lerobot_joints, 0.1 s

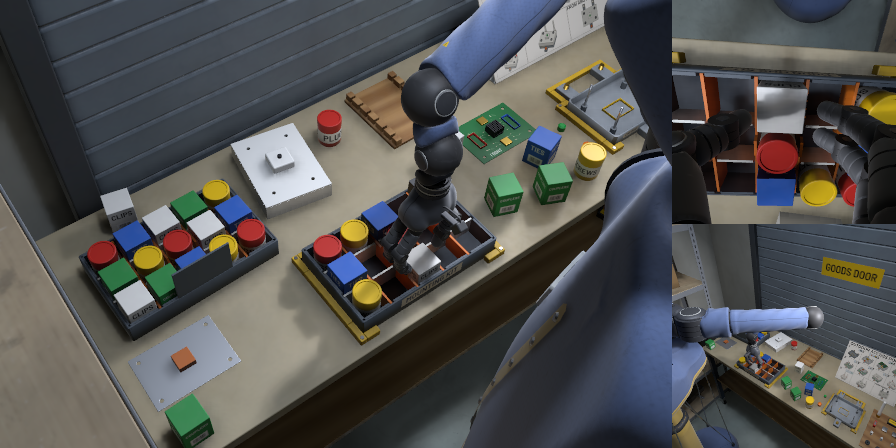R joints 85 66 -121 135 -63 -26 86, 426 -348 98, 2 2 -100, 39 92 3, 65, tips 0 -44 176, 15 43 178, -15 43 178. Torso joints 913. Base. Camera 125 452 1268, 32 -52 -79, -85 -52 0
{"j1.pos": 85.2, "j2.pos": 66.0, "j3.pos": -120.8, "j4.pos": 135.4, "j5.pos": -63.4, "j6.pos": -26.2, "j7.pos": 86.2, "grip.pos": 43, "thumb_x.pos": 0.0, "thumb_y.pos": -44.5, "thumb_z.pos": 176.2, "index_x.pos": 15.2, "index_y.pos": 43.0, "index_z.pos": 178.0, "middle_x.pos": -15.2, "middle_y.pos": 42.9, "middle_z.pos": 178.3, "t1.pos": 913.0, "forward.pos": 0.0, "left.pos": 0.0, "turn_left.pos": 0.0}

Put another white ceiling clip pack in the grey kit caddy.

{"j1.pos": 87.9, "j2.pos": 64.3, "j3.pos": -119.7, "j4.pos": 135.3, "j5.pos": -66.0, "j6.pos": -23.5, "j7.pos": 89.5, "grip.pos": 47, "thumb_x.pos": 0.0, "thumb_y.pos": -48.4, "thumb_z.pos": 176.2, "index_x.pos": 15.2, "index_y.pos": 46.9, "index_z.pos": 178.0, "middle_x.pos": -15.2, "middle_y.pos": 46.8, "middle_z.pos": 178.3, "t1.pos": 912.5, "forward.pos": 0.0, "left.pos": 0.0, "turn_left.pos": 0.0}
